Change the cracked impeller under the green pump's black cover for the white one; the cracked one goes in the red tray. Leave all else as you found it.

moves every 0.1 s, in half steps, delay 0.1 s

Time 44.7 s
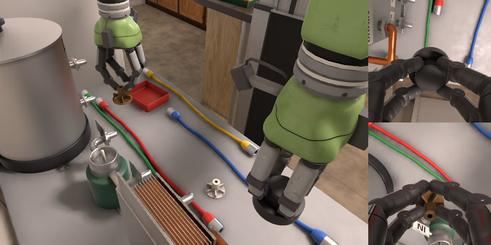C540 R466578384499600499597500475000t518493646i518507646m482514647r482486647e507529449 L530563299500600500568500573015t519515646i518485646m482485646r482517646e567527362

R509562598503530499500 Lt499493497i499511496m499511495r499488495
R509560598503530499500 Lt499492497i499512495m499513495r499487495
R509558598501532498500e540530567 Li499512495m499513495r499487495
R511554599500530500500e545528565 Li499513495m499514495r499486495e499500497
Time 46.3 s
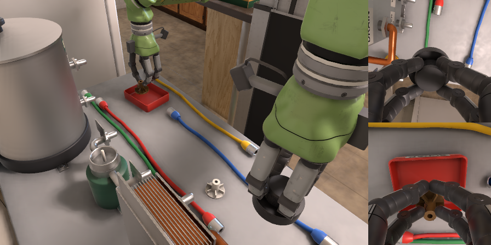C540 R472606434500600500570500429000t518493646i518507646m482514647r482486647e532541483 L530563299500600500568500573014t520515646i518485646m482485646r482516646e567527362

R502534501 Lt499495498i499509497m499509496r499489496
R502540501 Li499508497m499509497r499490497
R502538501 Li499508497m499508497r499490497
R501528503 Li499508497m499508497r499491497
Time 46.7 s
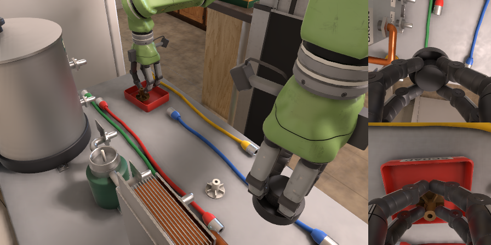C540 R472612434500600500570500429000t518493646i518507646m482514647r482486647e531543482 L530563299500600500568500573014t520515646i518485646m482485646r482516646e567527362

R503516503 Li499508497m499508497r499490497
Lt499496498i499508497m499508497r499491497
hold
hold
